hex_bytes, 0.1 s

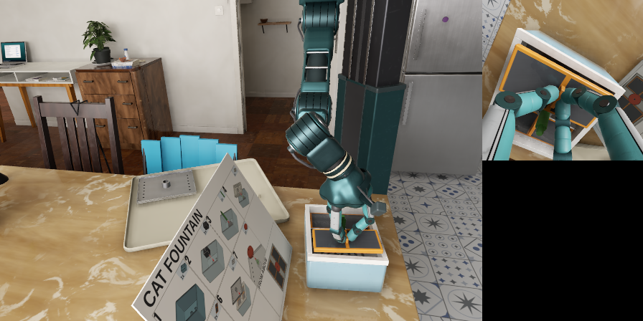R 190 472 554, 5 100 -2, -99 5 15, 2, tips 0 -14 152, 5 3 152, -6 3 151. Base. Camera 592, -3 46 89, 100 6 0

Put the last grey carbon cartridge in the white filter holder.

80480680B800800800FCC800800800800800800800800800800800800
